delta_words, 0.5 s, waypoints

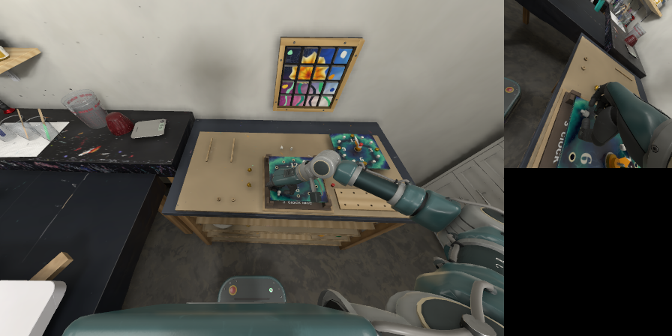R 107 584 309, -1 100 1, -97 -1 23, 14, tips 17 27 106, 17 68 108, 6 44 74, -10 40 66, -21 39 60. Base. Head 0 54. Camera 1453, 0 81 59, 100 0 0

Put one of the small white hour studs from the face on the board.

R left 3 down 23 away 7 ccw 4 close 5t500502500i501497499m500500499r500500499l501500499 B500500500
